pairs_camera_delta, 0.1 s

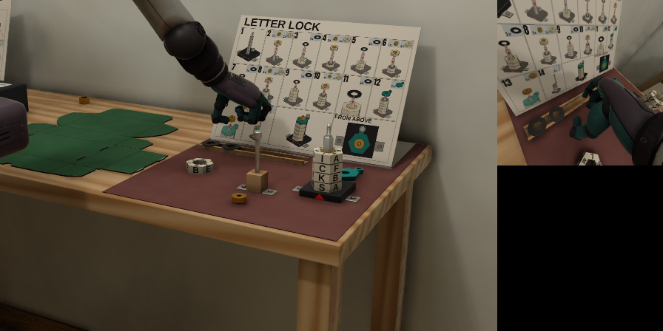R -18 -85 1474, -5 79 61, 99 -3 12, 28, tips 16 17 107, 16 77 108, 6 44 74, -10 40 66, -22 39 60. Base. Camera 465, 1 -95 -32

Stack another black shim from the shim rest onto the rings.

position x=-25 y=+15 z=+39 rotation rx=-0.8 ry=-0.7 rz=-0.5 grip=+1 thumb thumb_x=+0 thumb_y=+0 thumb_z=+0 index index_x=+0 index_y=+0 index_z=+0 middle middle_x=+0 middle_y=+0 middle_z=+0 ring ring_x=+0 ring_y=+0 ring_z=+0 little little_x=+0 little_y=+0 little_z=+0 | base forward=+0 left=+0 turn_left=+0.0
